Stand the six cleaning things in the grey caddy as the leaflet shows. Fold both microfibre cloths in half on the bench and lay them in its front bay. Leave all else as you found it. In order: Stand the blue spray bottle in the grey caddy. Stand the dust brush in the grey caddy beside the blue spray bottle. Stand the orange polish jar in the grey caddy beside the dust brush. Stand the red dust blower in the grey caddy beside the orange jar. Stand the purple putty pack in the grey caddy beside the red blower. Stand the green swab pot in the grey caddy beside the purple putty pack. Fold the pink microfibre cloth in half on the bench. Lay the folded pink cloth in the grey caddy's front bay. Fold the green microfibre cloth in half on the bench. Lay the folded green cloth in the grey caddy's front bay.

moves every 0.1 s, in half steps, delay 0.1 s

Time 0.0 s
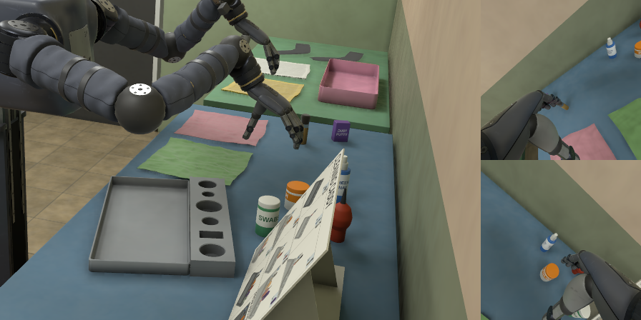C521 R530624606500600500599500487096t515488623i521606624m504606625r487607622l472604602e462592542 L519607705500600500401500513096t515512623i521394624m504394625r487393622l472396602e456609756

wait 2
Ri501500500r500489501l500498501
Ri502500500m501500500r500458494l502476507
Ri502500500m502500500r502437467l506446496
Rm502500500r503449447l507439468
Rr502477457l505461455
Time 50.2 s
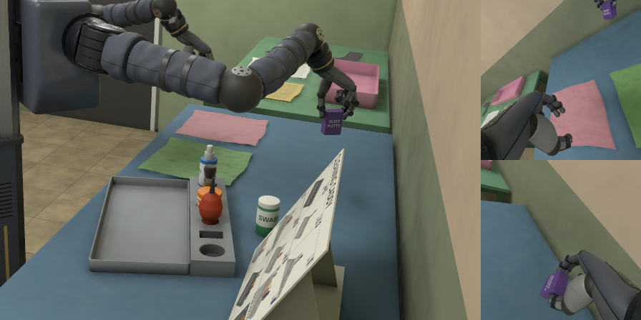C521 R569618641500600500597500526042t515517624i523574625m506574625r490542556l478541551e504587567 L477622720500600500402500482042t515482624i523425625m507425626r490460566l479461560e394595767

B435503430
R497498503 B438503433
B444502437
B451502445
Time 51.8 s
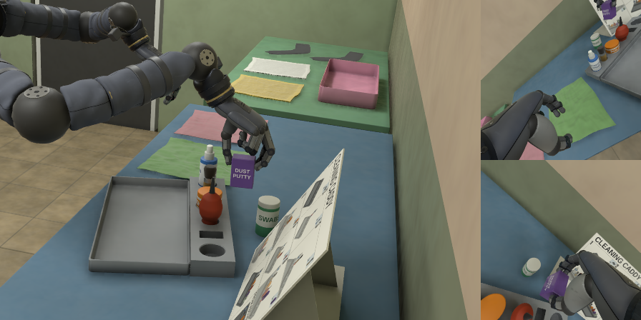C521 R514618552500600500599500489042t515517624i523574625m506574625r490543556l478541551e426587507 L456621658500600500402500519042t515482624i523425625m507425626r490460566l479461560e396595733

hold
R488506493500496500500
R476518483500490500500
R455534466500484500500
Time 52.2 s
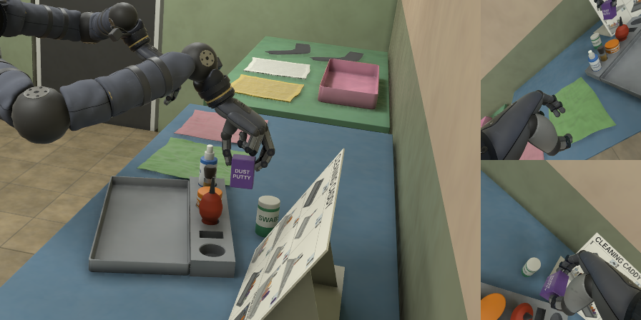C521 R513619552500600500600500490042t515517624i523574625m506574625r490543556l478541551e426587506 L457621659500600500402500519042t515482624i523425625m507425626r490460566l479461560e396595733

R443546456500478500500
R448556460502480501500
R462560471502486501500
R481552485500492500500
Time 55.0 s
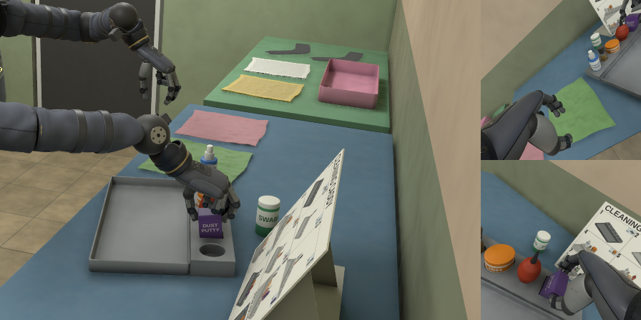C521 R499643539508598517599490507042t515518624i523574625m506574626r490543556l478541551e401586489 L457621658500600500402500519042t515482624i523425625m507425626r490460566l479461560e396595733

R509514518474498513500
R509516518476498511500
R505514509484500507500
R500514503
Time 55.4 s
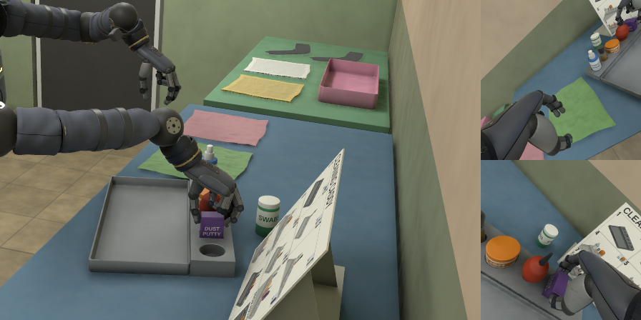C521 R500646542500600499600500509042t515517624i523574625m506574626r490543556l478541551e409590494 L457622659500600500402500519042t515482624i523425625m507425626r490460566l479461560e396595733

hold
hold
R500502500
hold
Rt500508499i500496500m500495499
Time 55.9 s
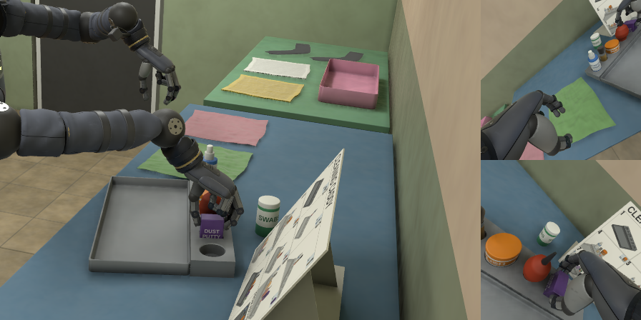C521 R500648542500600498600500509042t515518624i523574625m506574626r490543556l478541551e410591495 L457621658500600500402500519042t515482624i523425625m507425626r490460566l479461560e396595733

Rt500503500i500499500m500498500
Rt500499500i500501500m500501500
Rt500498500i500502500m500502500
Rt500497500i500503500m500504500
Rt500496500i500504500m500504500
Rt500493500i500508500m500509500r500499502l500500503
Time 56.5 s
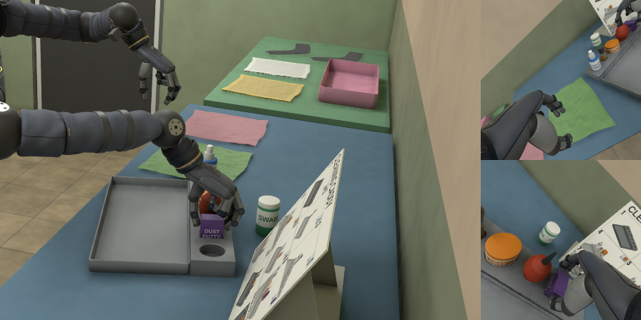C521 R500648542500600498600501509048t515514624i523577625m506578626r490543556l478541551e410591495 L457621658500600500402500519042t515482624i523425625m507425626r490460566l479461560e396595733

Rr500498506l500499503
Ri500505500r500499504l501498506
Rl500499503
R500498500r500500502
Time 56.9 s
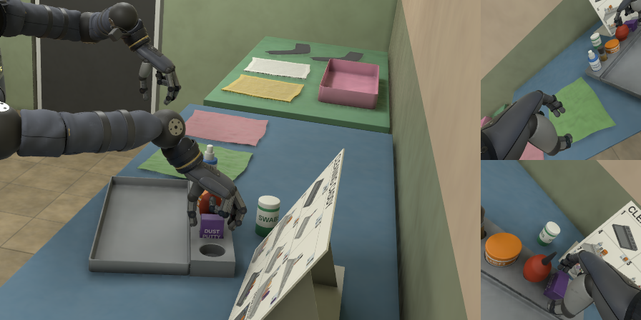C521 R500648542500600498600501509062t514508624i523585625m506586626r490541561l479540555e410591495 L457621659500600500402500519042t515482624i523425625m507425626r490460566l479461560e396595733

R500486500l500500502
R500468500r500500502
R506442505r500500502
R517422514t500496500i500504500m500504500r500500502l500500502e516486508
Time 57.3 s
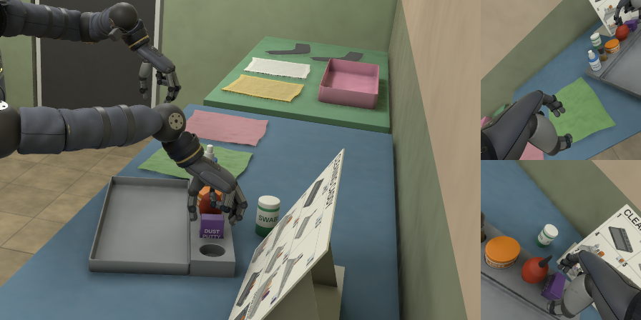C521 R501644542500600498600501509062t515508624i523585625m506586626r490541563l478540558e410591494 L457621658500600500402500519042t515482624i523425625m507425626r490460566l479461560e396595733

R539424532i500505500r500500502e541492526
R559440548l501500501e566498546
R571462558502500501500r500499501l501499501e571508558
R577476563r500499501e575506569
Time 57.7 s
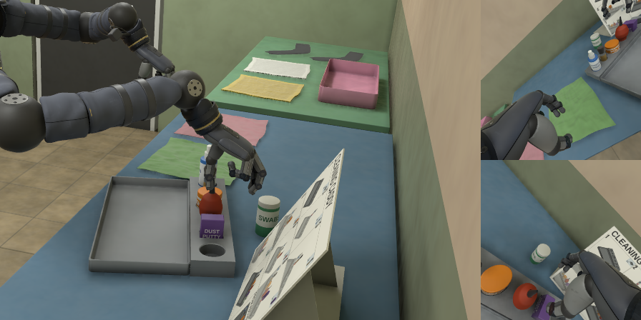C521 R510629550499600499600501509070t514504624i523590625m506589626r490541565l479540559e419589500 L456622658500600500402500519042t515482624i523425625m507425626r490460566l479461560e396595733

R576486562501500498500
R571490558
R554510544
R536530529
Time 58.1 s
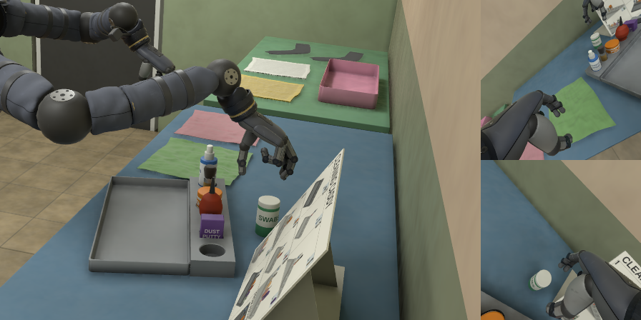C521 R526626563499600500600501509070t514504624i523590625m506589626r490540566l479539560e434590516 L457621659500600500402500519042t515482624i523425625m507425626r490460566l479461560e397595733

R518534512
R507528504501500498500
R501520498
R500512500
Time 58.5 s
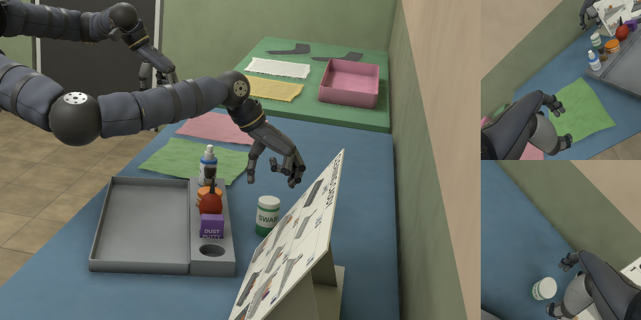C521 R529633565500600500600500509070t514504624i523590625m506589626r490540566l479539560e437593521 L457621658500600500402500519042t515482624i523425625m507425626r490460566l479461560e397595733

R500506500
hold
hold
hold
R499516502
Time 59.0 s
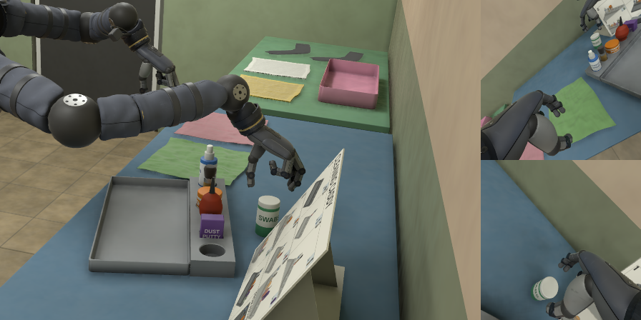C521 R530634565500600500600500509070t514504624i523590625m506589626r490540566l479539560e437594521 L457621659500600500402500519042t515482624i523425625m507425626r490460566l479461560e396595733

R499534502
R499550502
R500554500t501504500i500496500m500496500
R500546500t501512500i500488500m500488500
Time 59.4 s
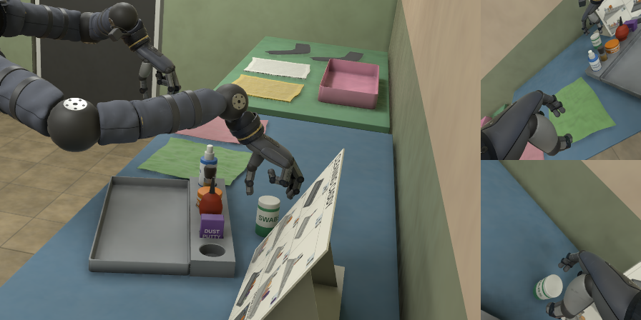C521 R529640566500600500600500509070t514504624i523590625m506589626r490540566l479539560e436596521 L457621659500600500402500519042t515482624i523425625m507425626r490460566l479461560e396595733

R500530500i500488500m500488500
Rt500511500i500488500m500489500
Rt500502500i500499500m500498499l500500499
R498500499t500507499i500497499m500496498r500500498l500500498
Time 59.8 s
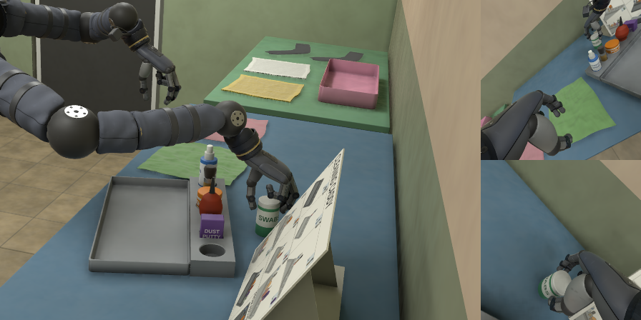C521 R529648566500600500600500509046t515516624i523577625m506577626r490540566l479539560e436599522 L457621659500600500402500519042t515482624i523425625m507425626r490460566l479461560e396595733

Rt500511498i500496499m500495498r500500497l501500497
Rm500494499
Rt500510499i500495500m500493499r500500497l501501497
R500496500i499494500r500500497
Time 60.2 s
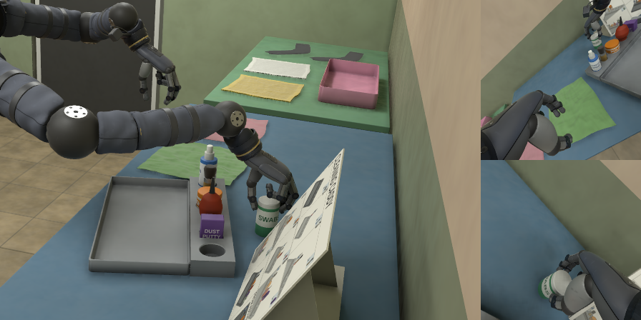C521 R529648565500600500600500509041t515519624i524575625m506576625r490540563l479539557e436599522 L457621658500600500402500519042t515482624i523425625m507425626r490460566l479461560e396595733

R500484500l500500497
R498464499i499496499r500500497l500500498
R494436492
R487414481t501511498r500501497l500501498e495460478
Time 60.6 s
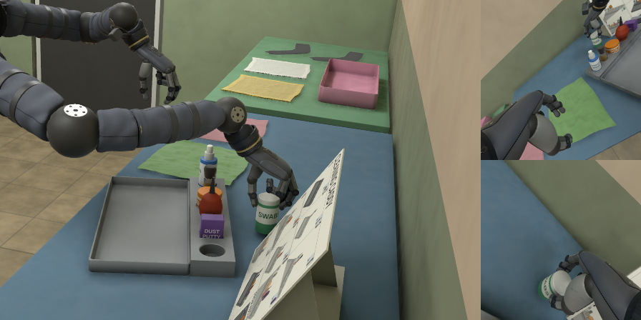C521 R529644565500600500600500509041t515518624i523574625m506575625r490540560l479539554e436598521 L457622658500600500402500519042t515482624i523425625m507425626r490460566l479461560e396595733

R472412462
R458424445
R447446428r499501499l500501499
R442462419
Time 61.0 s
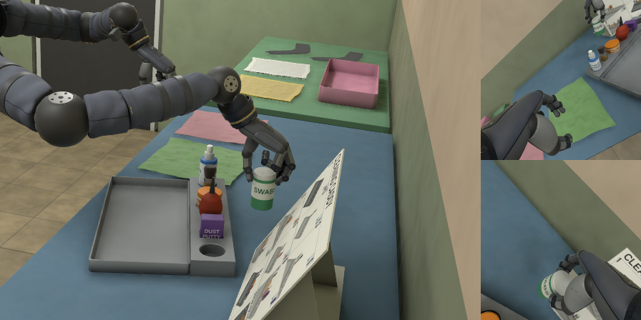C521 R524627558500600500600500509041t515519624i523574625m506575625r490541557l479540552e432591513 L457622659500600500402500519042t515482624i523425625m507425626r490460566l479461560e396595733

R438476415
R439484417r500501499l500501499
R441500418
R444514423
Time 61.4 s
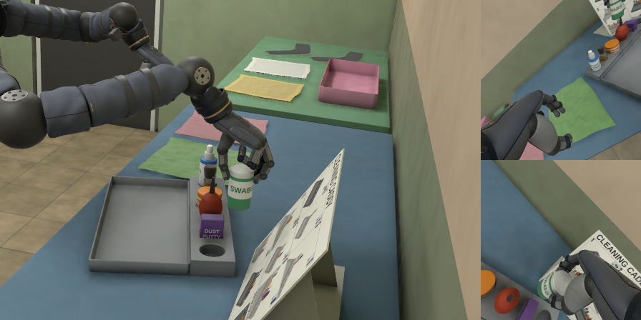C521 R511621540500600500600500509041t515519624i523575625m506575625r490542557l478541551e417587499 L457621658500600500402500519042t515482624i523425625m507425626r490460566l479461560e396595733

R459540443
R475556467
R489552486
R497536495
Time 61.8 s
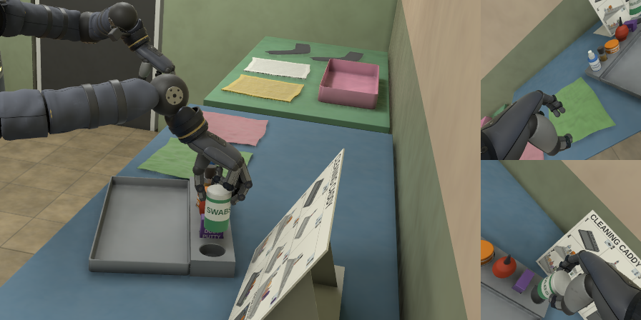C521 R502628527500600500600500509041t516519624i523575625m506575625r490542556l478542551e405585491 L456621658500600500402500519042t515482624i523425625m507425626r490460566l479461560e396595733

R498520499
R500512500
hold
R499504502
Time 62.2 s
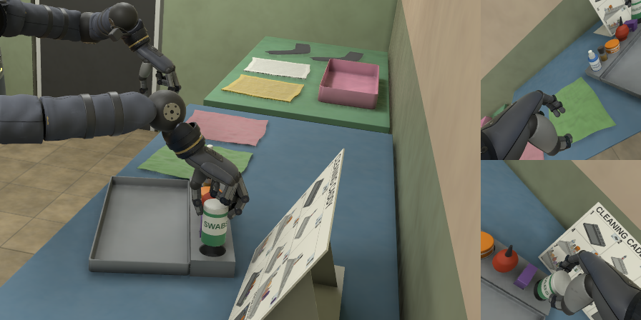C521 R501634526500600500600500509041t516519624i523575625m506575625r490542556l478542551e404586490 L457621659500600500402500519042t515482624i523425625m507425626r490460566l479461560e396595733

hold
R500500500
hold
hold
R499508502498500499500
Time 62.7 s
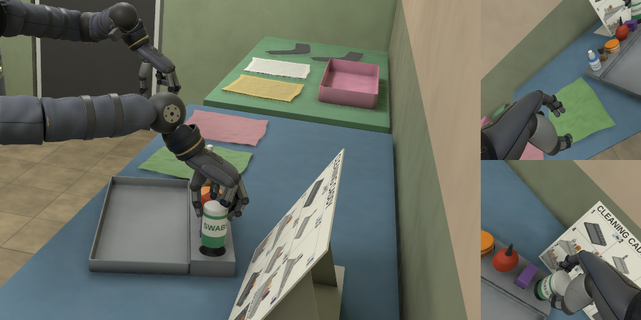C521 R501635526500600500600500509041t516519624i523575625m506575625r490542556l478542551e404586491 L457621658500600500402500519042t515482624i523425625m507425626r490460566l479461560e396595733

R499518502
R499522502498500499500
R500522500
R500522500
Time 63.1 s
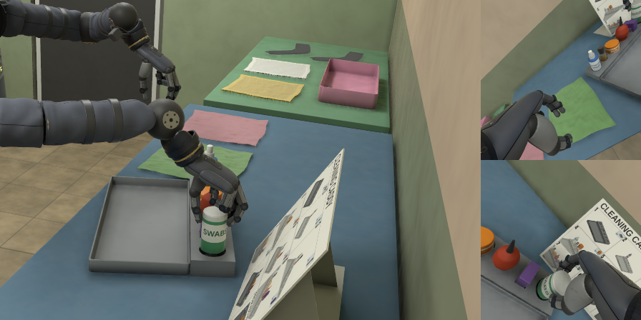C521 R501638527501600499600499509041t516519624i523575625m506575625r490542556l478542551e404586491 L457621658500600500402500519042t515482624i523425625m507425626r490460566l479461560e396595733

R500524500
R500524500
R500522500
R497512500
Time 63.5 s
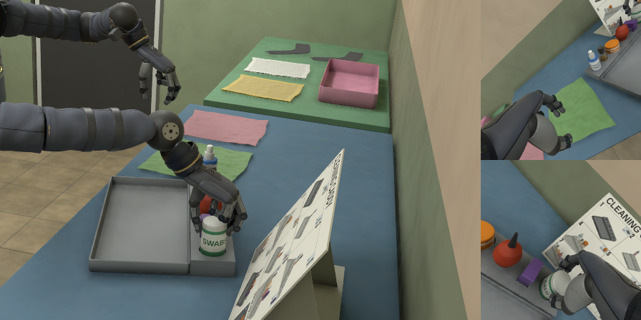C521 R501644527501600499600499509041t516519624i523575625m506575625r490542556l478542551e404587491 L457621658500600500402500519042t515482624i523425625m507425626r490460566l479461560e396595733

hold
R500500500
R500500500
hold
Lt500503501i500496501m499504498
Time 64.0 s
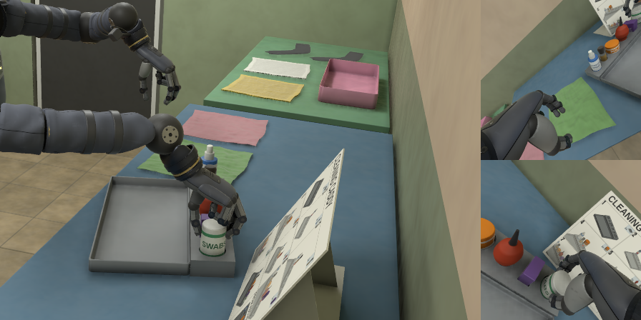C521 R501645527501600499600499509041t516519624i523575625m506575625r490542556l478542551e404588491 L457621659500600500402500519042t515482624i523425625m507425626r490460566l479461560e396595733

Lt500512502i498485502m498518487
Lt500523501i495476500m499529467
Lt500526498i494475497m500524458
Li494484497m501512465
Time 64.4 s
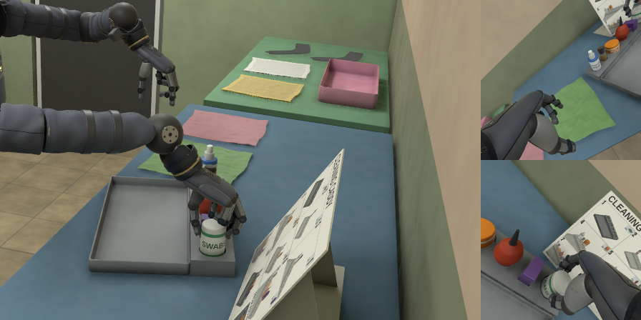C521 R501645527501600499600499509041t516519624i523575625m506575625r490542556l478542551e404588491 L457621659500600500402500519056t515499626i520405627m505451602r490460566l479461560e396595733

hold
R500500500 Lm501500493
hold
hold
hold
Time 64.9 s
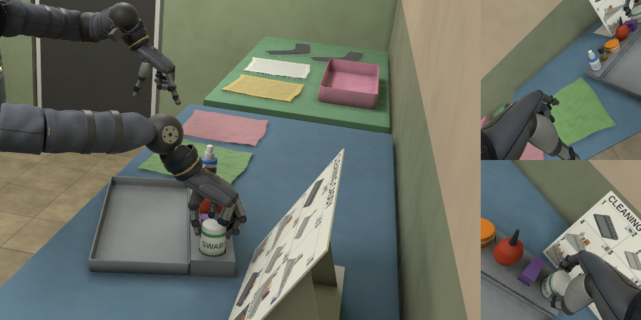C521 R501645527501600499600499509041t516519624i523575625m506575625r490542556l478542551e404588491 L457621658500600500402500519071t515512623i515396624m507456575r490460566l479461560e396595733

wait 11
Rt500507499i500497500m500496499 Lt500490501i499506501
R500498500t500502500i500499500m500499500 Lt500485501i499512501
R500484500t500499500i500501500m500501500 Li500512501
R500464500t500498500i500502500m500502500 Lt500497501i500501500m500500499r500500499l500500499
R501434506t500497500i500504500m500504500 Lt500498500i500497499r499500500
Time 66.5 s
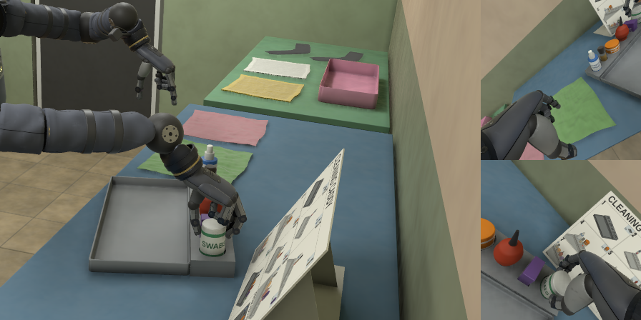C521 R501643527501600499600499509043t515517624i524575625m506576625r490542556l478542551e404587491 L457621658500600500402500519051t515498624i515408626m506456575r490460566l479461560e396595733

R500412518500496500500t500494500i500506500m500505500r500500501l500500501 Lt500497500i500499499r499500500
R503410544500490500500t500491500i500508500m500508500r500500503l500498504e519486508 Lt500492500i500506500m500500499r500500499
R505424569500484500500i500507500r500499503l500499503 Lt500500499i500501500m500501500r501500500
R507446589500480500500r500498507l501498505 Lt500499500i500502500
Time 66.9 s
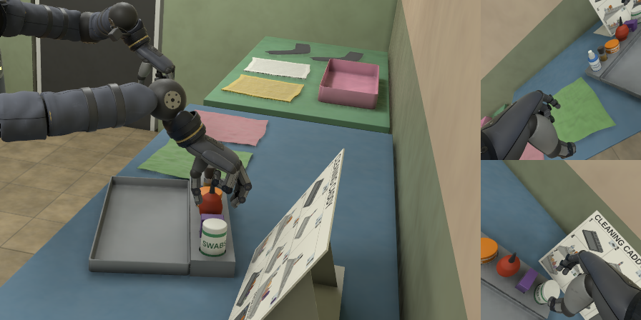C521 R502627531501600499599499512055t515512624i524582625m506582625r490542557l478541552e406585491 L456621658500600500402500519048t515495625i515408626m507456574r490460566l479461559e396595733

R509470600499476502500m500502500l500500503 Lt500503500m500500501r500500501l500500501
R509486608502474501500r500500504l500500503 Lt500502500
R508496610502474501500r500500502l500500502
R509504608500476500500r500500502
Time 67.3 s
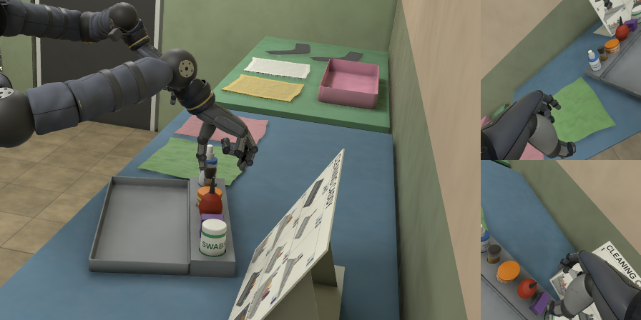C521 R503619552501600499596499529063t515507624i524586625m506586625r490540564l478540557e416587498 L457621658500600500402500519048t515496625i515410626m507456574r490460566l479461560e396595733

R509504608500476500500
R508504607502476501500l501500501e552508553
R507504599502476501500e546504551
R504504573500482500500e535504542
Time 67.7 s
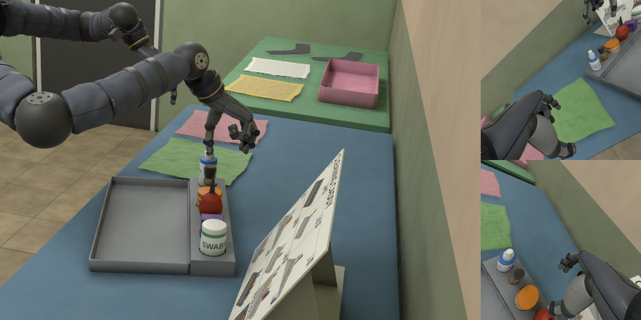C521 R505620576500600500589500546064t515507624i524586625m506586625r490540566l478540558e428590509 L457621658500600500402500519049t515497624i515410626m507456574r490460566l478461560e396595733

R502502548500488500500l500499501e523506529
R502500523e511500514
hold
hold
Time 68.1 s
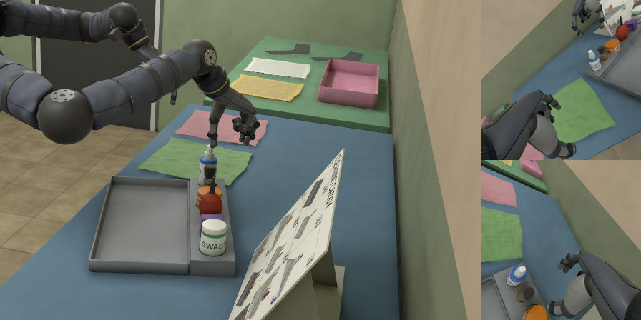C521 R506620587500600499584501555064t515507624i524586625m506586625r490540566l479539560e434590516 L457622659500600500402500519049t515497624i515410626m507456574r490460566l478461560e396595733

hold
Ri500501500m500499500
Rt500496501i498506501m499489498
Rt500489501i495513501m498467479
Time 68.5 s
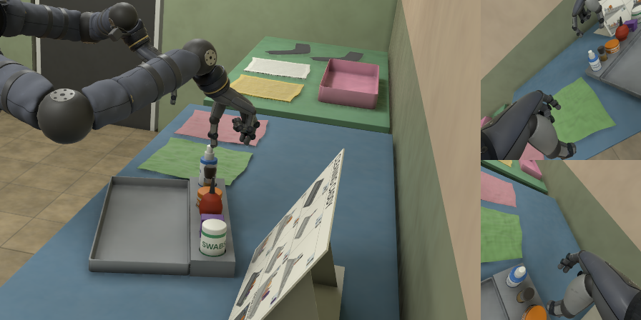C521 R506620587500600500584500554064t515507624i524586625m506585625r490540566l478539560e434590516 L457621659500600500402500519049t515497624i515410626m507456574r490460566l478461560e396595733

Rt500484499i494516499m499461461
Rt500485498i494512497m501472458
Rt500491498
Ri498503499
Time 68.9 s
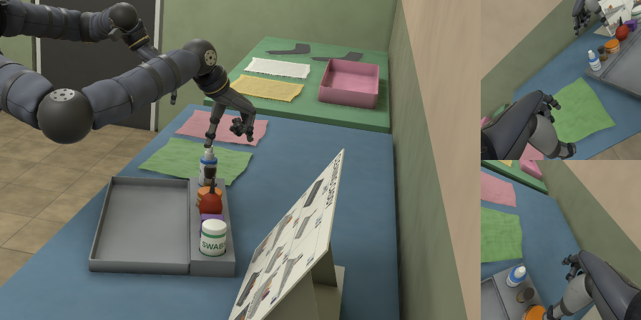C521 R506620587500600500584500554069t515490624i517604624m506544583r490540566l478539560e434590516 L457621658500600500402500519049t515497624i515410626m507456574r490460566l478461560e396595733

Rm500500494
hold
hold
B503500504
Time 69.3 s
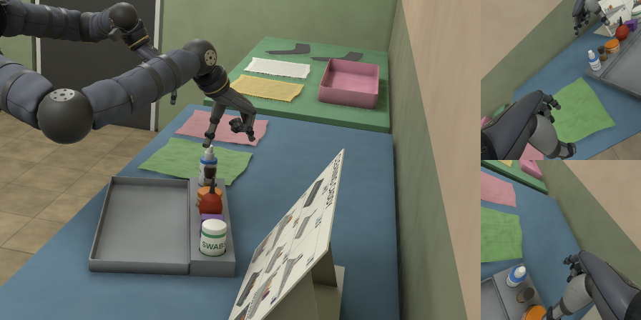C521 R506620587500600500584500554072t515488623i515606624m506544575r490540566l478539560e434590516 L457621659500600500402500519049t515497624i515410626m507456574r490460566l478461560e396595733

B511500514
B522501529
R505504507 B533501545
L506504508 B543502557
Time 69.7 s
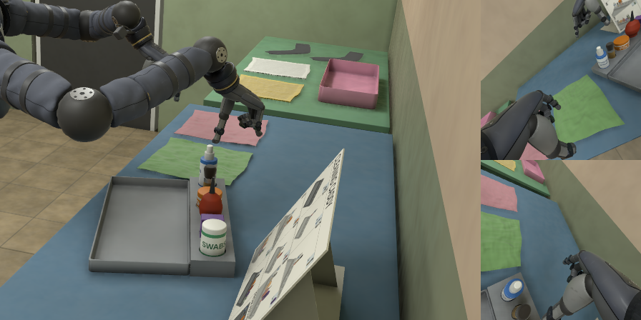C521 R513620598500600500581500559072t515488623i515606624m506544575r490540566l478539560e442590521 L459621666500600500401500513049t515497624i515410626m507456574r490460566l478461560e396595736

R504502508 B550503566
L501502506 B554504572
B555504572
B553504569
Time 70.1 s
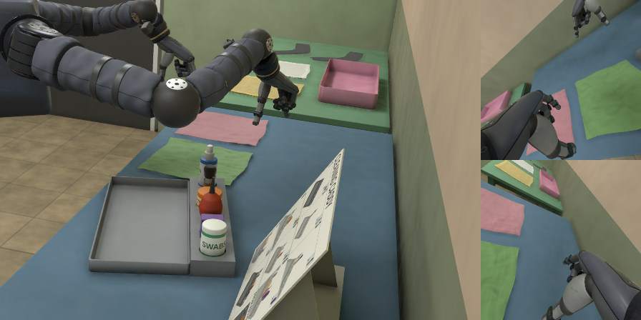C521 R534620642500600500567500574072t515488623i515606624m506544575r490540566l478539560e478590550 L468622698500600500400500493049t515497624i515410626m507456574r490460566l478461560e391595752

B549503563
L497498497 B543503554
B534502543
B523501530
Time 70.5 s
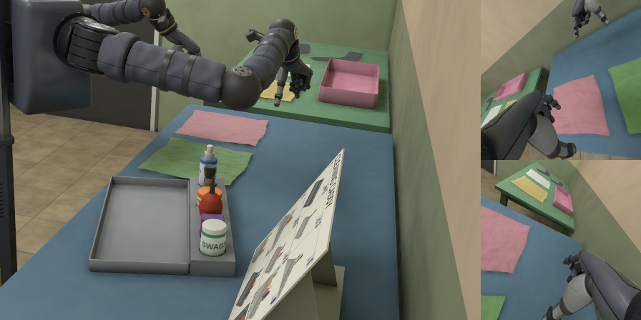C521 R545621685500600499552501585072t515488623i515606624m506544575r490540566l478539560e508590585 L469622728500600500403500475049t515497624i515410626m507456574r490460566l478461560e384595767

R498496493 L497496495 B511501513
R499496489 L499496492
L499496492
R498498496
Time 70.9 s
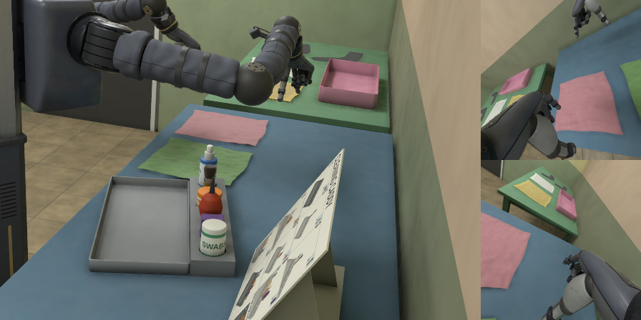C521 R546620692500600499549501587072t515488623i515606624m506544575r490540566l478539560e515590596 L469622733500600500404500471049t515497624i515410626m507456574r490460566l478461560e382595771

hold
hold
hold
hold
